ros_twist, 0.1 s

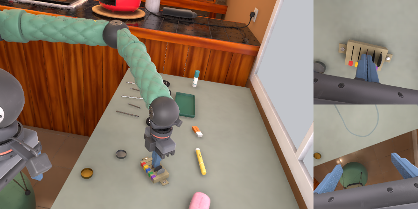R 732 -404 1024, 0 0 -100, 0 -100 0, 110. L 919 -20 819, 1 0 -100, 74 -68 1, 0. Camera 1005 -634 1431, -15 84 -53, 96 25 12

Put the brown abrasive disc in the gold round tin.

right_twist: {linear: {x: 0.000, y: 0.000, z: 0.000}, angular: {x: 0.00, y: 0.00, z: 0.00}}
right_gripper: {position: 0.110}
left_twist: {linear: {x: 0.000, y: 0.000, z: 0.020}, angular: {x: 0.00, y: 0.00, z: 0.00}}
left_gripper: {position: 0.000}
